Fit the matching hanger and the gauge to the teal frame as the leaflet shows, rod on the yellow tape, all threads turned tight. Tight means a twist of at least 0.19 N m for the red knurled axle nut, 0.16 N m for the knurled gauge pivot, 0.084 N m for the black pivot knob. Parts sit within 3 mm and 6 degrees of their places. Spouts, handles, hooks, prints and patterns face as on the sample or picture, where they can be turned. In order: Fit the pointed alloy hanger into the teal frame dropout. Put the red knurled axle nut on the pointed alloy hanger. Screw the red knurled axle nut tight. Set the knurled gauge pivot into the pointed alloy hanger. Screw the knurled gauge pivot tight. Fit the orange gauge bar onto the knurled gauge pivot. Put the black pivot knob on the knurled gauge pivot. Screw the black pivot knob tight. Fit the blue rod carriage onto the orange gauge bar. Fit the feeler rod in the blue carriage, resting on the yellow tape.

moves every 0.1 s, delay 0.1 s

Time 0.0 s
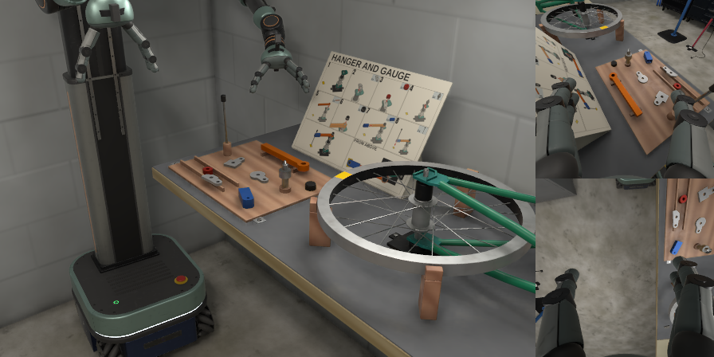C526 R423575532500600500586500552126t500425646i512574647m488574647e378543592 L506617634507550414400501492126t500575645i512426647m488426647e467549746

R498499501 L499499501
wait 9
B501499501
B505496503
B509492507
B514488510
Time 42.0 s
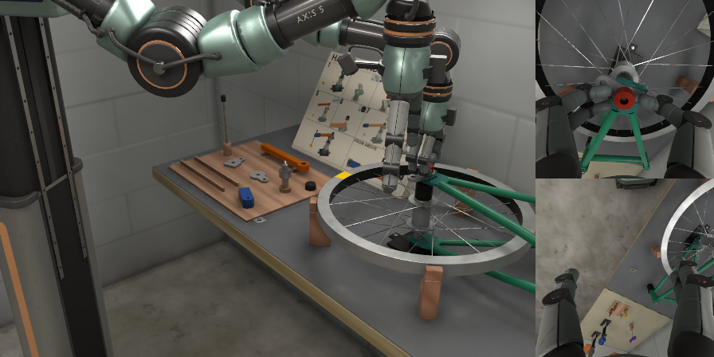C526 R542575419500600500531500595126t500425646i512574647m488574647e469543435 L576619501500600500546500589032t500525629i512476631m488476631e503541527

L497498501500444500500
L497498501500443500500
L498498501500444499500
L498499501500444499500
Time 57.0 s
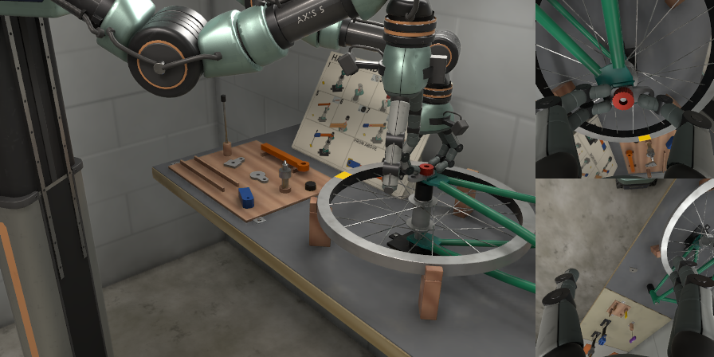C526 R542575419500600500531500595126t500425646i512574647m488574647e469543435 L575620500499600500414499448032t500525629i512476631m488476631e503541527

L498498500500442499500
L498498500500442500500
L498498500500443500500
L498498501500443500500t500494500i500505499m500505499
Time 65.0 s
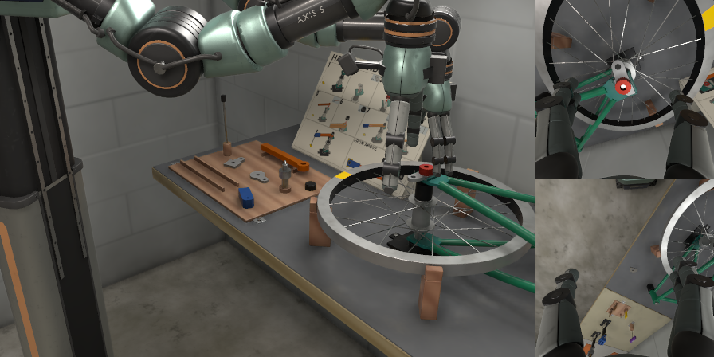C526 R542575419500600500531500595126t500425646i512574647m488574647e469543435 L575609501501600500482501598122t500571646i512432648m488431647e499546528

L486492512495491491500t500491499i500510499m500510499
L482495516494488488500t500493500i500511500m500510500
L479497518492486485500t500494500i500512500m500512500
L476500521490483483500t500494500i500512500m500512500
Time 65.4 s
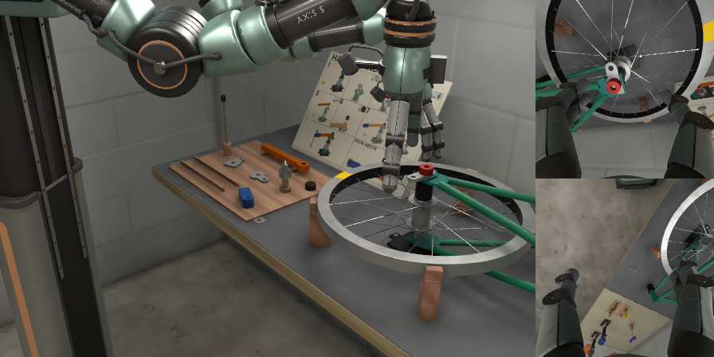C526 R542575419500600500531500595126t500425646i512574647m488574647e469543435 L569607506517598494468511594097t500559646i512445647m488445647e487559534

L473503525488481482500t500493500i500511500m500511500
L471505527486479482500t500493500i500512500m500512500
L471506525485480483500t500492500i500512500m500512500
L472509525485481485500t500491500i500512500m500512500
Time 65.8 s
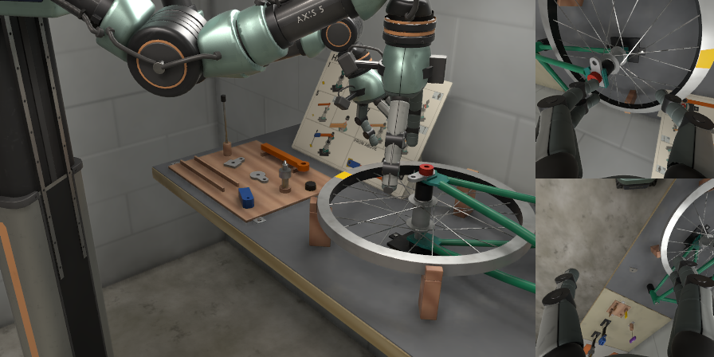C526 R542575419500600500531500595126t500425646i512574647m488574647e469543435 L558608516545588487449538577076t500551646i512459647m488458647e461573547

L473511525486481487500t500491500i500511500m500512500
L473512525486481491500t500491500i500505500m500505500
L473512524486482494500t500490500i500505500m500505500
L474513523487483498500t500488500
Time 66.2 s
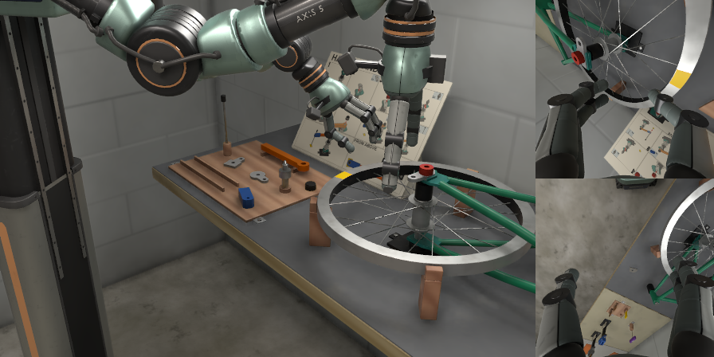C526 R542575419500600500531500595126t500425646i512574647m488574647e469543435 L547613526564576485440561552054t500541646i512470647m488469647e437574561

L475514524489483502500t500499500i500502500
L476513525490483506500t500491498i500508498m500509498
L476513526491482510500t500495500i500501500m500501500
L478513525492482513500t500491499i500505499m500505499
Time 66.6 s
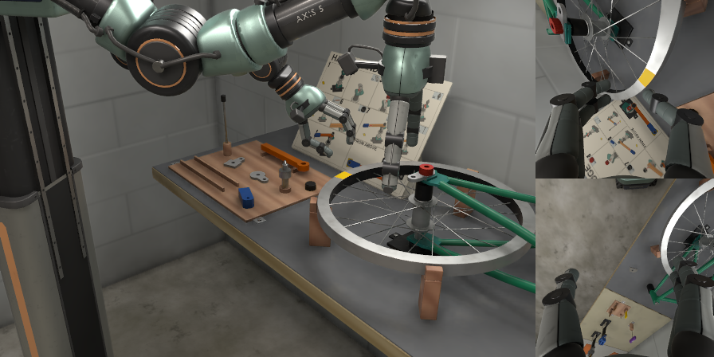C526 R542575419500600500531500595126t500425646i512574647m488574647e469542435 L536619536564576489427565524040t500532645i512475646m488475646e425571571

L478513525493482515500t500499501i500497501m500497501
L478513525494482517500
L478512526495481518500
L478513527496481519500t500501500i500498500m500498500
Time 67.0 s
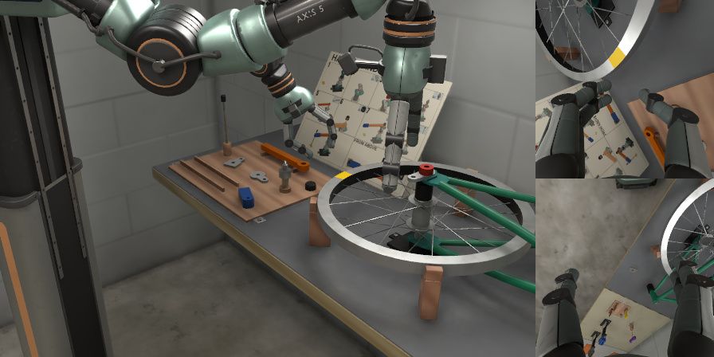C526 R542575419500600500531500595126t500425646i512574647m488574647e469542435 L526625547547588495412547496038t500529646i512473647m488474647e425567582

L479513526496481520500
L480514525497481520500
L481515525499481520500
L483516523500483518500
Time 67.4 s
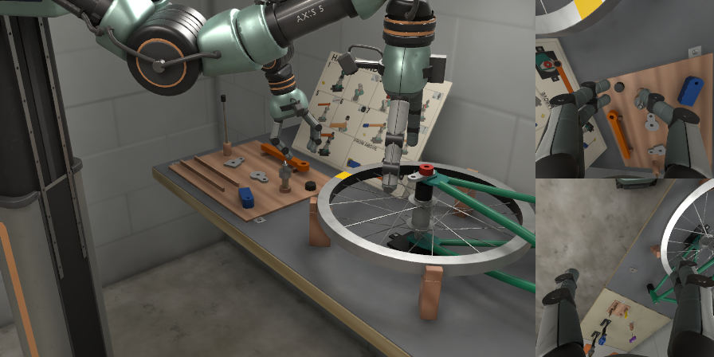C526 R542575419500600500531500595126t500425646i512574647m488574647e469542435 L515633559517599500408516464040t500529646i512472647m488472647e434562594

L485518520500486515500
L488517514500490510500
L493513506500494505500
L496508502
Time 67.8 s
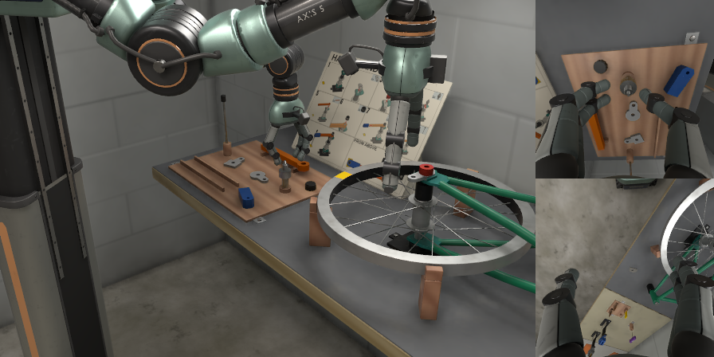C526 R542575419500600500531500595126t500425646i512574647m488574647e469543435 L510640566502600500413501450040t500529646i512472647m488472647e437562595

hold
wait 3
L499499499
L500499499
hold
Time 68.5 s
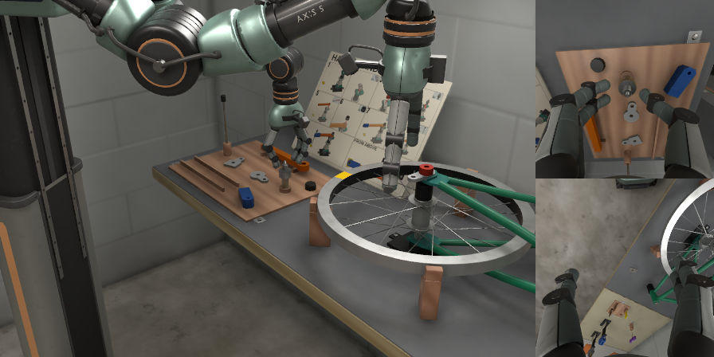C526 R542575419500600500531500595126t500425646i512574647m488574647e469543435 L509641566501600500414501449040t500529646i512472647m488472647e437562594

hold
L499499499500500501500
L497502500
L495506500t500499500
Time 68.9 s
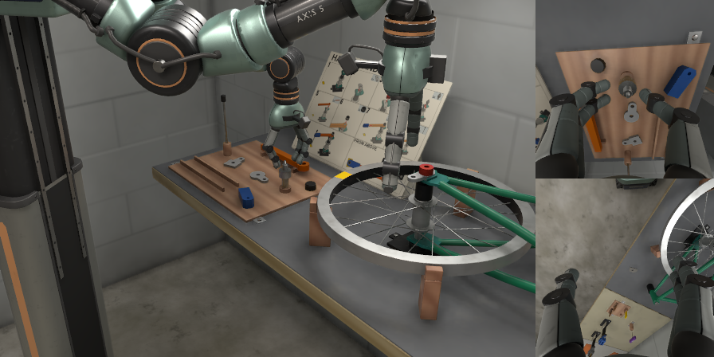C526 R542575419500600500531500595126t500425646i512574647m488574647e469543435 L510641566500600500414500449040t500529646i512472647m488472647e438563594

L494511500t500496499i500503499m500503499
L495515500t500497500i500502500m500502500
L497514500t500495499i500504499m500504499
L499510499t500500501i500501500m500501500
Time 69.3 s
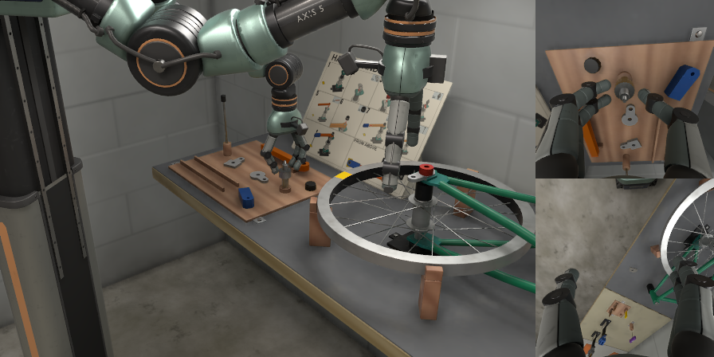C526 R542575419500600500531500595126t500425646i512574647m488574647e469543435 L508646566500600500414500449036t500527645i512474646m488474646e436564592

L499504499t500501500
hold
hold
Lt500496500i500503500m500503500
Li500504500m500504500
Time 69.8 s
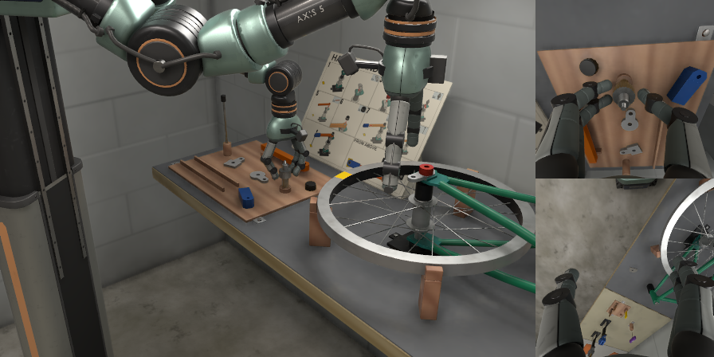C526 R542575419500600500531500595126t500425646i512574647m488574647e469543435 L508649566500600500414500449035t500527645i512475646m488475646e436565590

Lt500495500
Lt500495500i500504500m500504500
Lt500495500i500504500m500504500
Lt500495500
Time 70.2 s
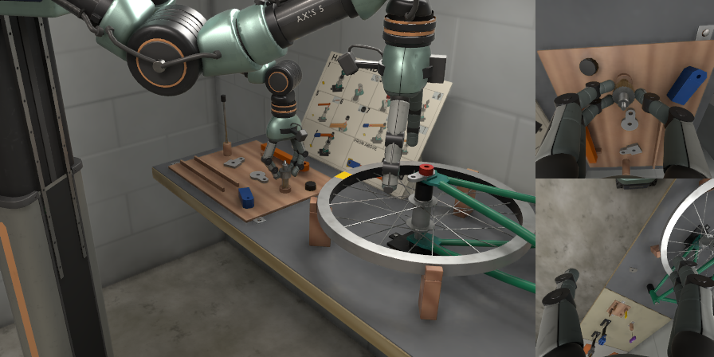C526 R542575419500600500531500595126t500425646i512574647m488574647e469543435 L508649566500600500414500449026t500522645i512479646m488479646e436565590

Lt500501500i500499500m500504500
Lt500495498i500503499m500502499
Lt500490496i500507498m500506498
Lt500488496i500509498m500507498
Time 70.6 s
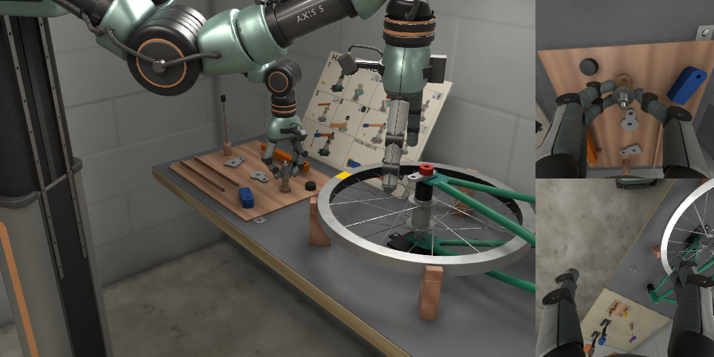C526 R542575419500600500531500595126t500425646i512574647m488574647e469543435 L508649566500600500414500449024t500521646i512479646m488481646e436565590

Lt500491497i500507498m500505498
Lm500506498
hold
Li500507498
hold
Lt500491497i500508498m500507498
L499494500t500490497
L499488499
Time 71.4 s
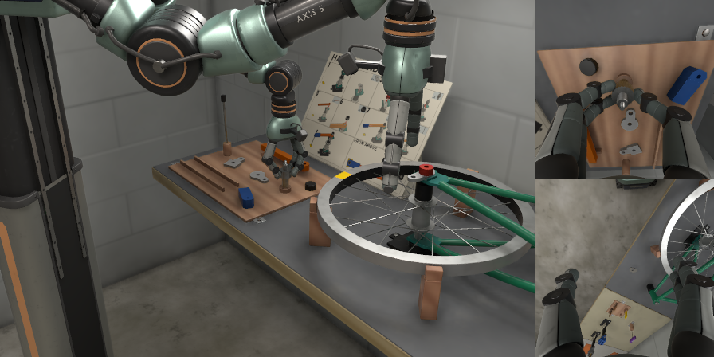C526 R542575419500600500531500595126t500425646i512574647m488574647e469543435 L508649566500600500414500449022t500519645i512480646m488481646e436565590

L502479495500497497500
L505471490500492492500t500490496i500509497
L510466483499486485500t500489496i500510497m500509498
L514466476497481478500t500488495m500509497
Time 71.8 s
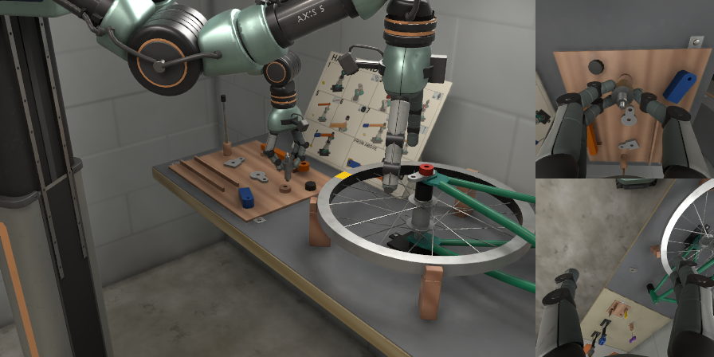C526 R542575419500600500531500595126t500425646i512574647m488574647e469543435 L509641564505600500417504444021t500519645i512480646m488481646e435563593

L519466470492476474500
L522466466487474473500
L526468464482474474500
L529468462477473477500
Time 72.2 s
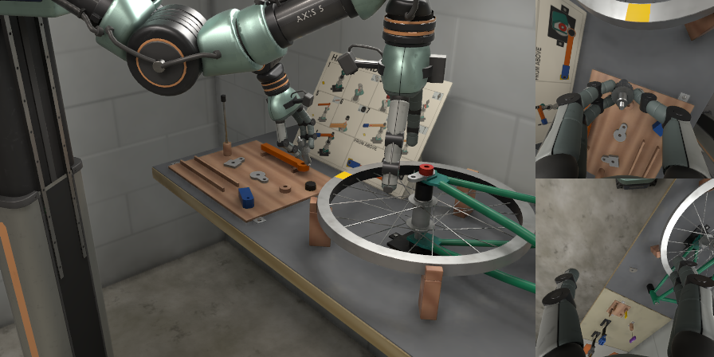C526 R542575419500600500531500595126t500425646i512574647m488574647e469543435 L519627553540592499445523420021t500519645i512480646m488481646e425564588

L531470461474475484500
L533472460472477493500
L535474459473477503500
L536476458475477513500
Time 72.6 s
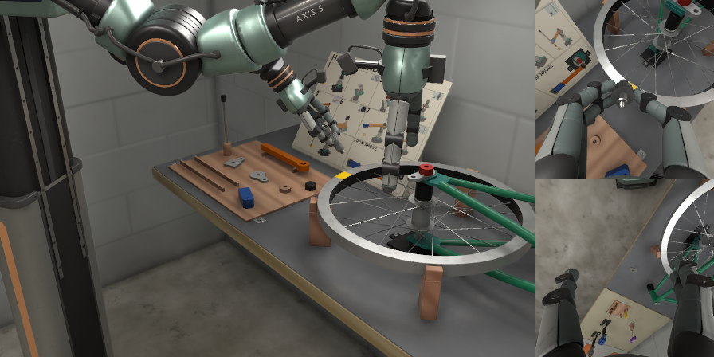C526 R542575419500600500531500595126t500425646i512574647m488574647e469542435 L534614536564576489484499401021t500518645i512480646m488481646e423570573

L536479457480477521500
L534481457485477526500
L531484458491477527500
L529486459496477527500
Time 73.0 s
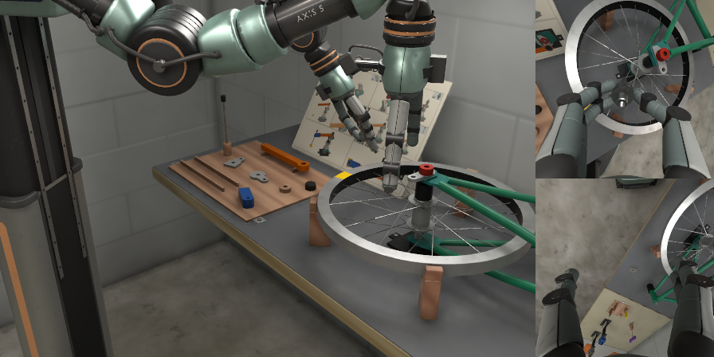C526 R542575419500600500531500595126t500425646i512574647m488574647e469543435 L550606519547587484523470408021t500518645i512480646m488481646e450575554

L525488463500478524500
L522490466503479521500
L518493471505481518500
L517495474506483515500
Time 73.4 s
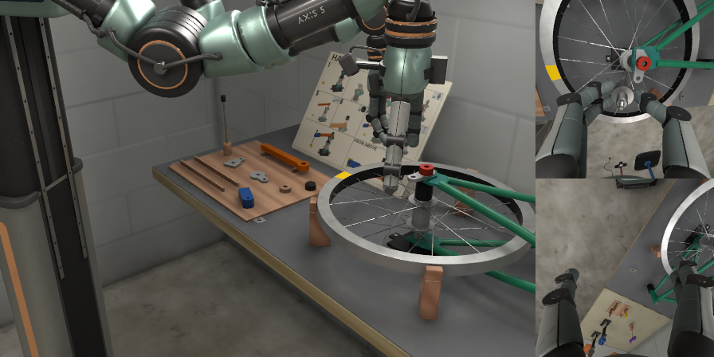C526 R543575419500600500531500595126t500425646i512574647m488574647e469543435 L562603503516598492561483423021t500518645i512480647m488481646e479564533

L511499482505487510500
L506501489503492505500
L501501496
L499499500500499500500
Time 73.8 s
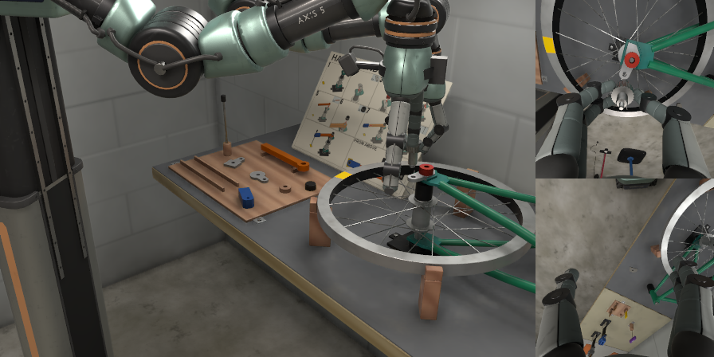C526 R543575419500600500531500595126t500425646i512574647m488574647e469543435 L568603495500600500577500436021t500518645i512480647m488481646e493550525

hold
hold
L500499502501499500500
L502501503502498500500t500489496i500511496
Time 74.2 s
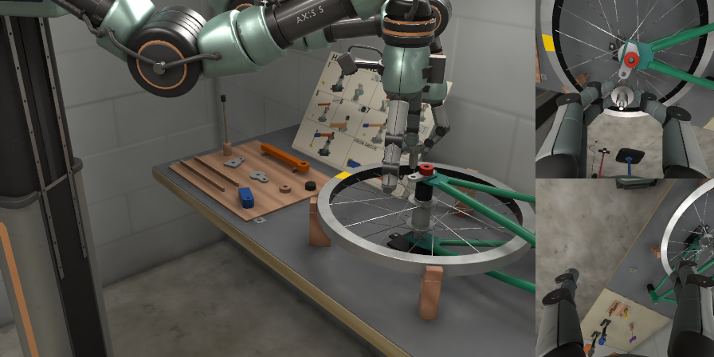C526 R542575419500600500531500595126t500425646i512574647m488574647e469543435 L568603495500600500578500437021t500518645i512480647m488481646e494550524

L502505504503497500500
L501509504
L500508502501499500500
L499506501
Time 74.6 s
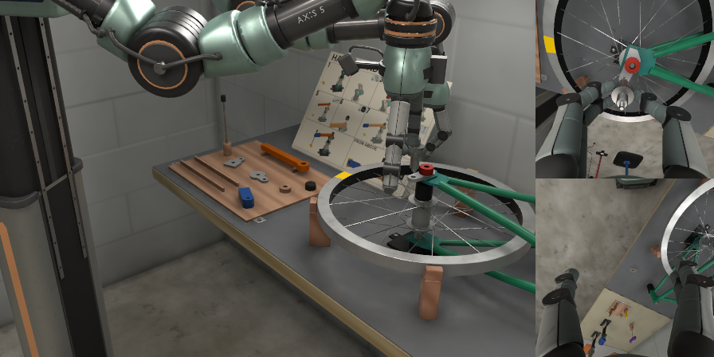C526 R542575419500600500531500595126t500425646i512574647m488574647e469543435 L569606496499600503580503440021t500519645i512480646m488481646e495548524

L498505500
L498504500
L498502500
hold
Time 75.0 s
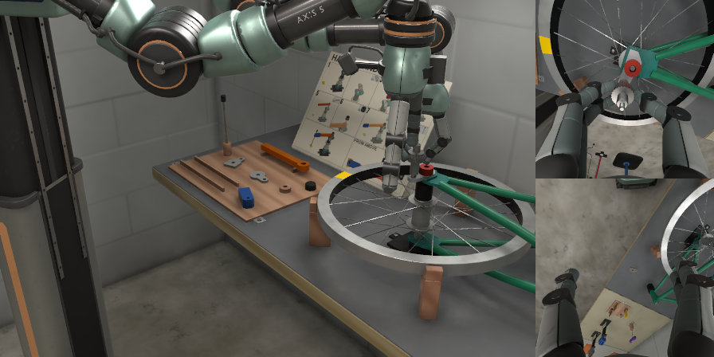C526 R542575419500600500531500595126t500425646i512574647m488574647e469543435 L569608496499600504580503440021t500519645i512480646m488481646e496548524

hold
hold
L498501501500523500500
L497501501500546500500
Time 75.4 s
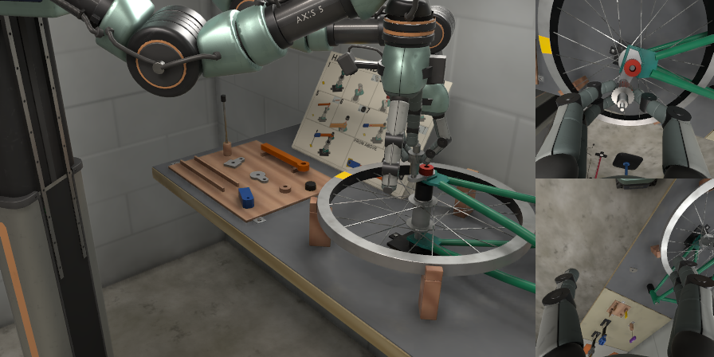C526 R542575419500600500531500595126t500425646i512574647m488574647e469543435 L569609496499600504580503440021t500519645i512480646m488481646e496548524

L496501501500554500500
L496501501500556500500
L496501501500555500500
L497501501501557500500
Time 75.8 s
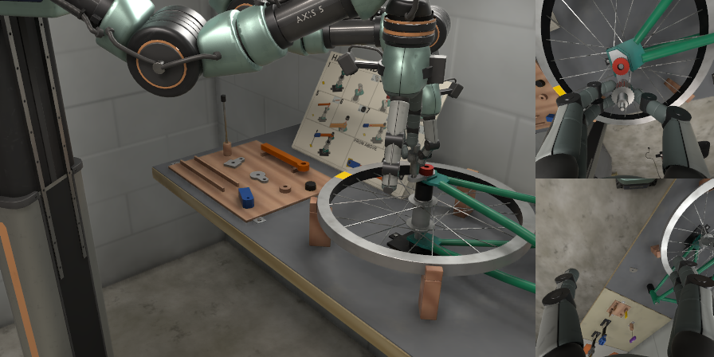C526 R542575419500600500531500595126t500425646i512574647m488574647e469543435 L569608496502600503510503401021t500519645i512480646m488481646e493551525

L497501501501556500500
L497501502500555501500
L497501502500557501500
L498501503500556500500
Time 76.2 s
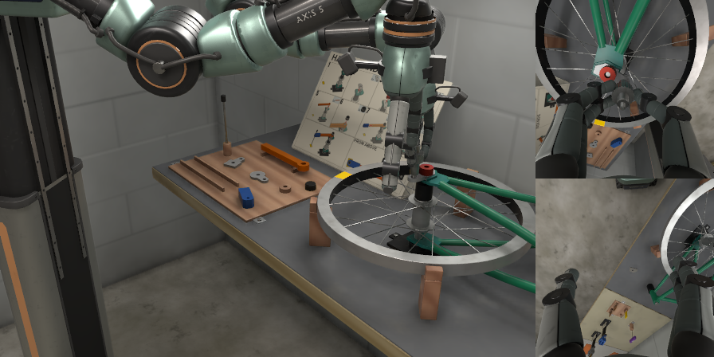C526 R542575419500600500531500595126t500425646i512574647m488574647e469543435 L568609496504600502442503419021t500519645i512480646m488482646e492552525

L498499502500555500500
L498499502500555500500
L499499502500555500500
L499499502500555500500
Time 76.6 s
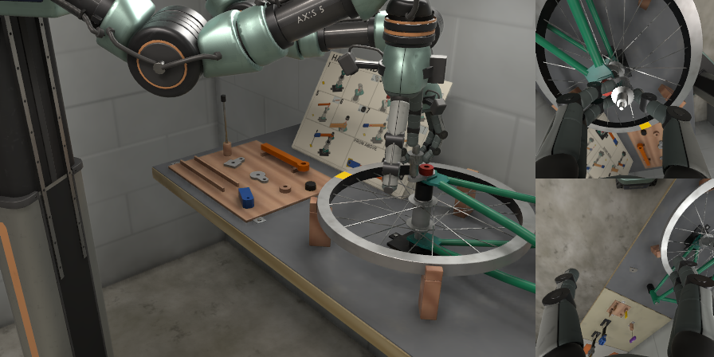C526 R542575419500600500531500595126t500425646i512574647m488574647e469543435 L568609497503600498401503487021t500519645i512480646m488481646e491553527

L499499502500556500500
L499499502500555500500
L500499502500556500500
L500499501500555500500
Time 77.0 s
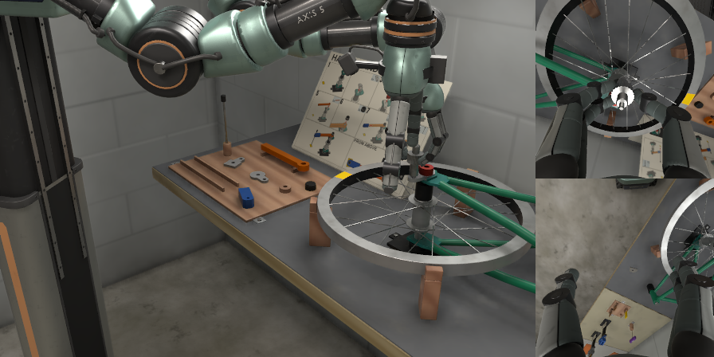C526 R542575419500600500531500595126t500425646i512574647m488574647e469543435 L568609497501600496423503564021t500519645i512480646m488481646e493552528

L500499501500556499500
L500499501500555499500
L500499500500557500500
L500499500501556500500
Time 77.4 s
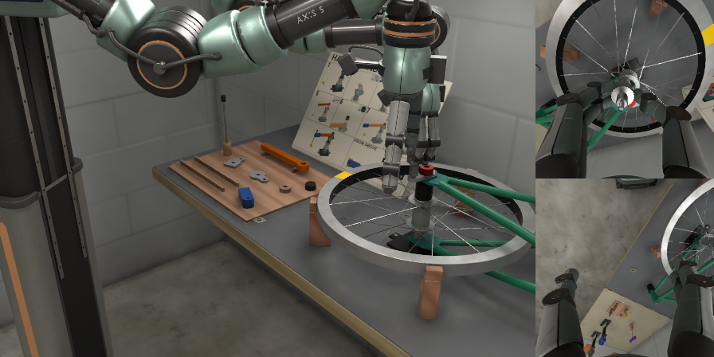C526 R542575419500600500531500595126t500425646i512574647m488574647e469543435 L569609497499600497494503600021t500518645i512480646m488481646e495550528

L500498500501555500500
L499498500500556500500
L499498500500557500500
L499498499500556500500
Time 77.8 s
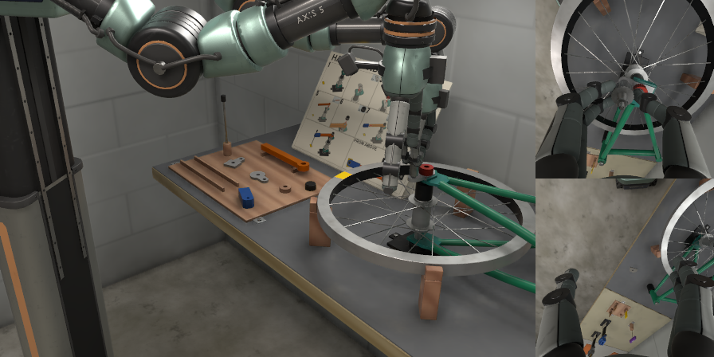C526 R542575419500600500531500595126t500425646i512574647m488574647e469543435 L569609497496600500570503572021t500519645i512480646m488481646e497548526

L499498499500557500500
L498498500500553500500
L498498500500534500500
hold
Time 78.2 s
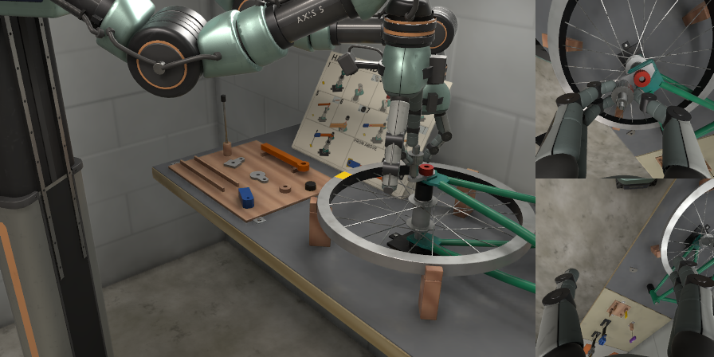C526 R542575419500600500531500595126t500425646i512574647m488574647e469543435 L569609496497600502600503500021t500519645i512480646m488481646e497547525

L499498501
hold
Lt500492498i500508498m500507498
L499499501498499498500t500497499i500503499m500502499
L499499501497499497500t500501500i500499500m500499500
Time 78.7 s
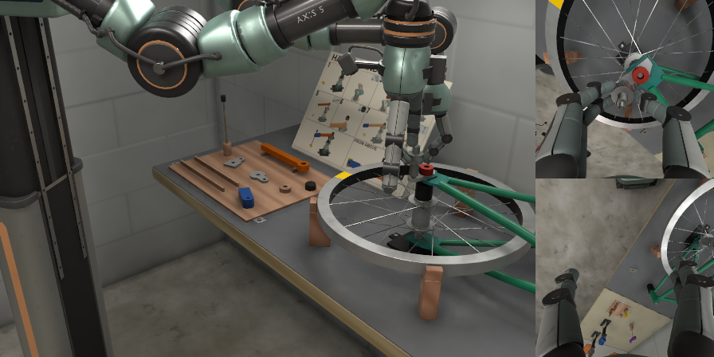C526 R542575419500600500531500595126t500425646i512574647m488574647e469543435 L569609496497600503599503488021t500519645i512480646m488481646e497547525

L498499501498499498500t500502500i500498500m500498500
L498499501500495499500t500503500i500497500m500497500
L499499501500476500500t500504500i500496500m500496500
L499499501500455500500
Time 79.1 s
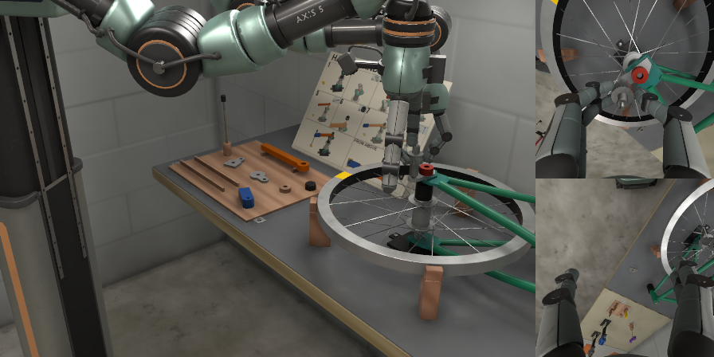C526 R542575419500600500531500595126t500425646i512574647m488574647e469543435 L569609497500600500600500492026t500521645i512477646m488479646e495550526

L498499501500446500500t500504500i500499500
L497499501500444500500
L497499501500444500500t500502500m500499500
L497498501500444500500
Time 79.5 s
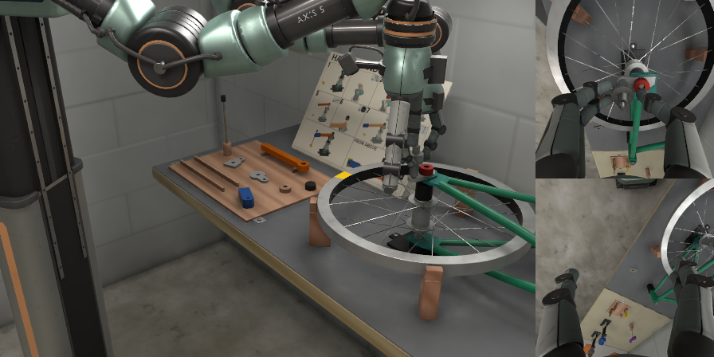C526 R542575419500600500531500595126t500425646i512574647m488574647e469543435 L569609497500600500579500562033t500525645i512475646m488476646e495550526

L498498501499444499500t500501500
L498498501500443499500
L498498501500443500500i500499500
L497498500500443500500
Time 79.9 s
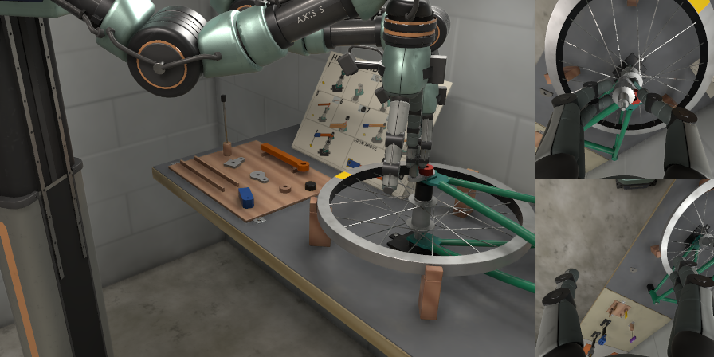C526 R542575419500600500531500595126t500425646i512574647m488574647e469543435 L569609497500600500507500600034t500526645i512475646m488475646e494550526

L497499500500443500500
L497499500499443500500
L498498500499443499500
L498498501500444500500
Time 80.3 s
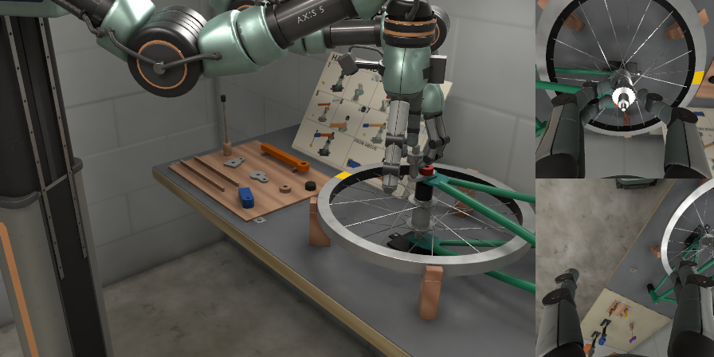C526 R542575419500600500531500595126t500425646i512574647m488574647e469543435 L568609497500600500430500571035t500527645i512474647m488475646e494551526

L498499500500442500500
L498499500500443500500
L498499499500444500500
L499498499500443500500
